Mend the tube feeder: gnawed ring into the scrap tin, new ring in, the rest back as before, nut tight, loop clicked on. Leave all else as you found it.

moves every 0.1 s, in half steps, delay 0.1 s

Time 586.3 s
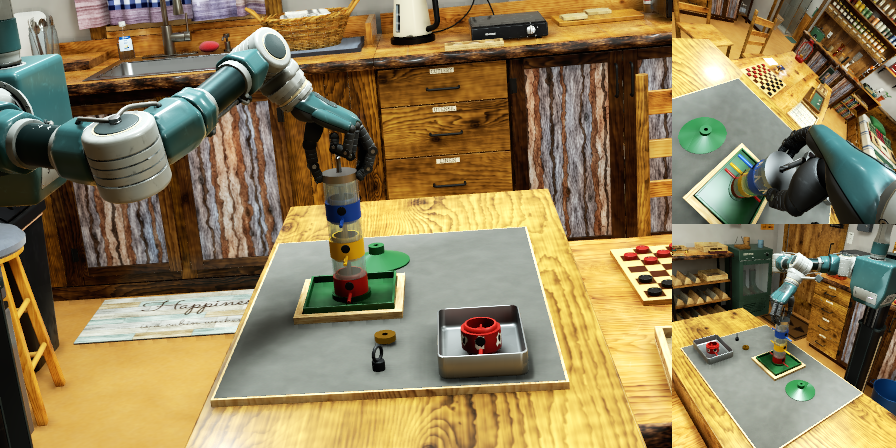C518 R493604654498600502599501512049t516514624i524579625m507578625r490543556l478542551e428572579

Rt500509499i500495499m500496499
Rt501500500i500499500m500499500
Rt500499500i500501500m500501500
Rt500499500i500502500m500502500
Rt500499500i500503500m500503500
Rt500498500i500503500m500503500
Rt500496500i500503500m500504500
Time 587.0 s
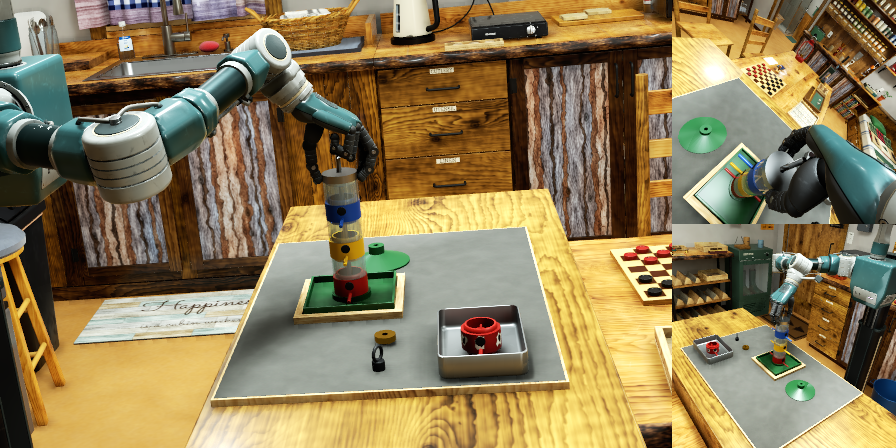C518 R493604654498600502599502512055t516512624i524582625m507581625r490543556l478542551e428572579

Rt500497500r500499502l500500502
Rr500498506l501498505
Rt499500500r500499504l501497505
R497488503t499496500i500505500m500505500r500497504l501498505
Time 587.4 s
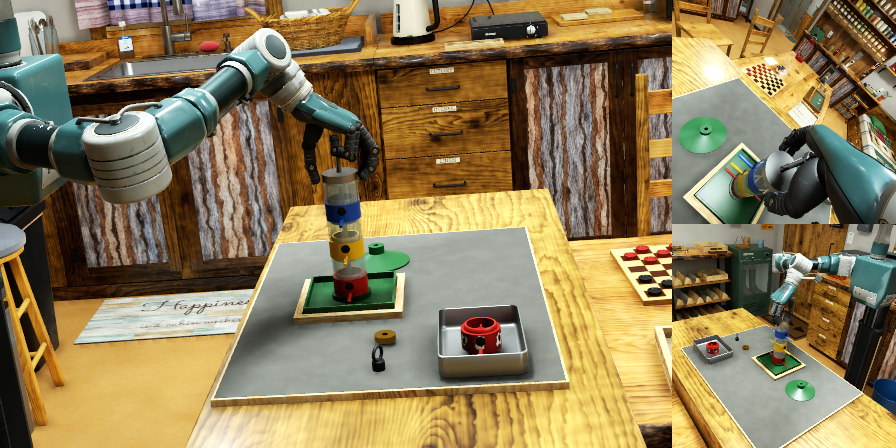C518 R493604654498600502599502512060t516509624i524584625m507584625r490541560l478540555e428572579

R498472501t499495500i500506500r500498504l500500503
R499446502t500496500l500500502
R499424502l500500502
R499418504t500507500i500493500m500494500r500501502l501499502
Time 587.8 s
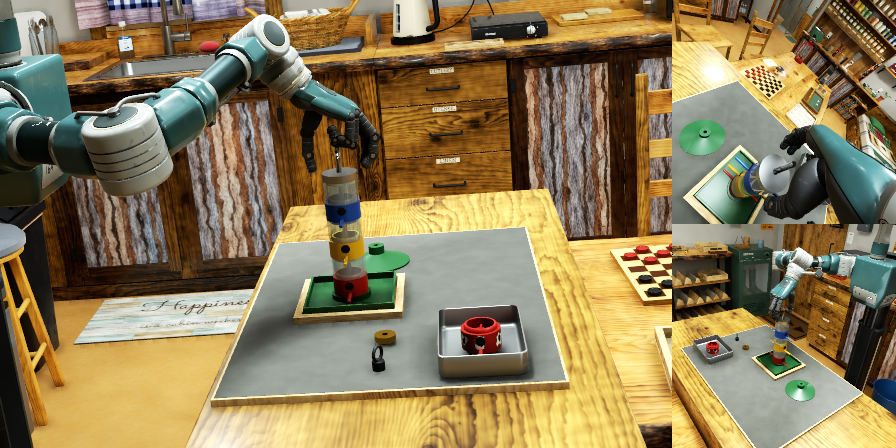C518 R493597654498600502599502512069t515505624i524589625m507589625r490539564l478539558e428570579

R498434506t500513500i500487500m500488500
R503464519500504500500t500512500i500487500m500488500
R508498539500508500500t500501500i499500500m500497500
R514528562498514499500t501514498i499493499m499494498r500500499l500501499
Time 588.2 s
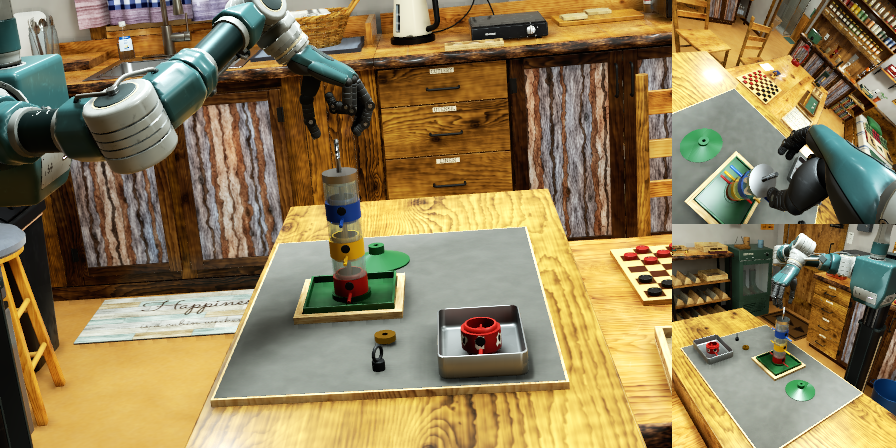C518 R494587657498600502600502509047t515516624i524577625m507577625r490540566l479539560e431563584

R518552579498518499500t500499500i500497500m500498500r500500501
R518566588498520499500t500503500i500495500m500496500r500500501
R517572590499520498500t501514497i499493499m500493499r500500499
R518574586499520498500t503536489i498484496m499484495r500500497l500500498
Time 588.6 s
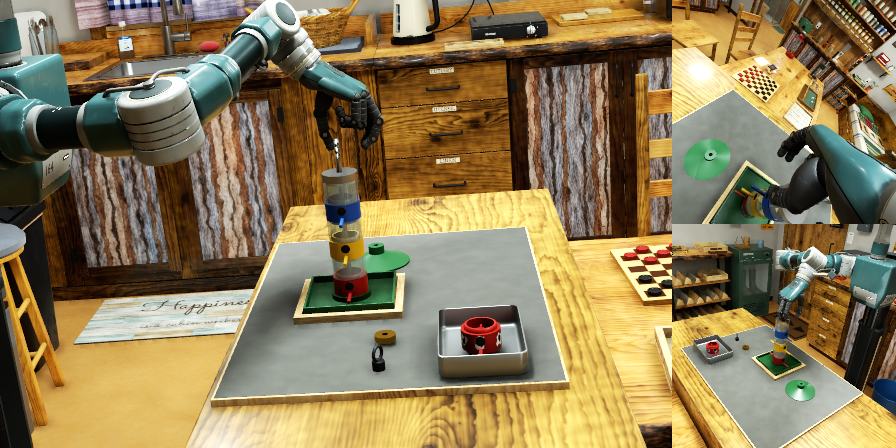C518 R498599673498600501600502496035t515522624i523572625m506573625r490540566l479540559e439566599

R518576586499520498500t500502500i500499500m500499500r500501500l500499500
R518580579500518500500t499485504i501507502m500506503r500500501
R515588575500516500500m501509503r500500502
R512594561501514498500m500504501
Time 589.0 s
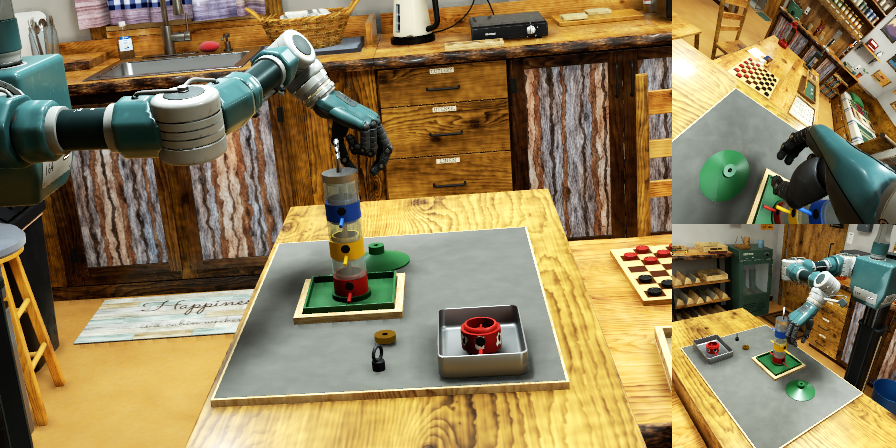C518 R502613688498600500599502484030t515526624i523571625m506571625r490540566l478539559e443570612

R509600552499512498500t500497500
R506604539499508498500e498558553
R503602528500506500500
R502588515
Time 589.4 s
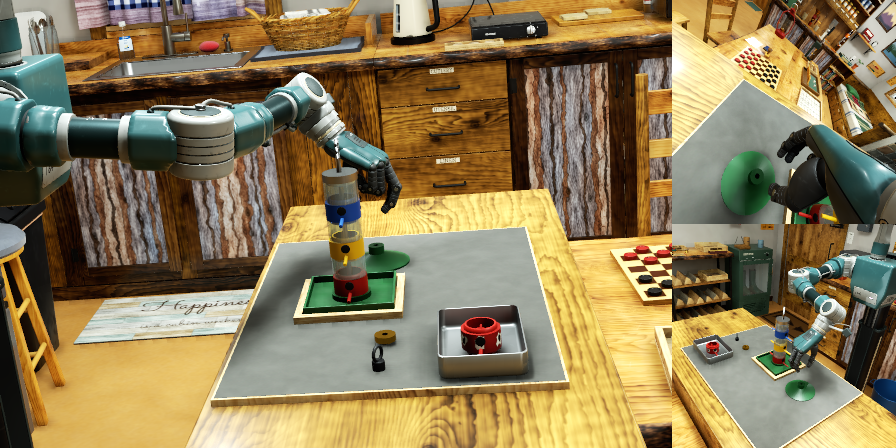C518 R504634697499600500597501477037t515521625i523573626m506573625r490540566l478539559e444580625

R500564506501502498500
R498538501
R498516501
hold
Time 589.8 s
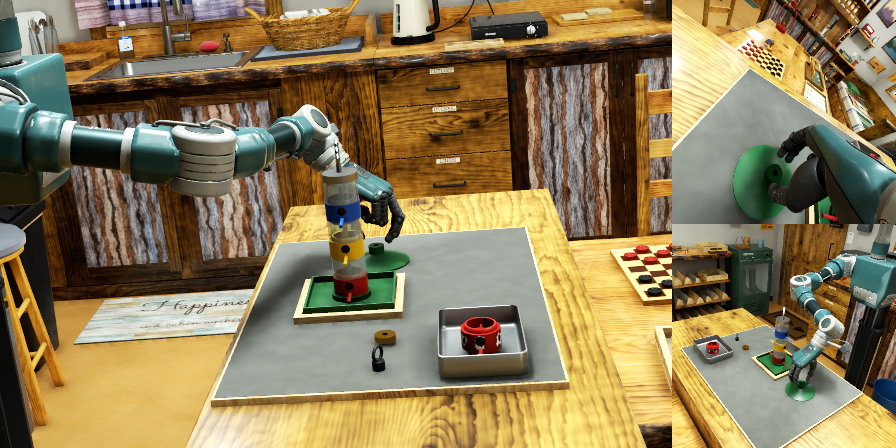C518 R504646699500600500597500476037t515521624i523573626m506573625r490540566l478539559e443587629

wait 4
R498498499
R499498498
hold
hold
